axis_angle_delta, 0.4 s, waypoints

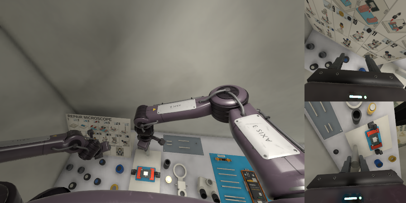R 374 60 186, 0 -2 -100, -96 29 0, 25. L 340 323 154, 31 15 -94, 42 -91 0, 66. Base. Head 5 48. Camera 134 10 836, 67 6 -74, 9 -100 0

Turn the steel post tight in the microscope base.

right position: 0.0 0.0 0.0; rotation: 0.00 -0.04 -1.00 10.5; gripper: 0.0
left position: 0.0 0.0 0.0
base: 0.0 0.0 0.0
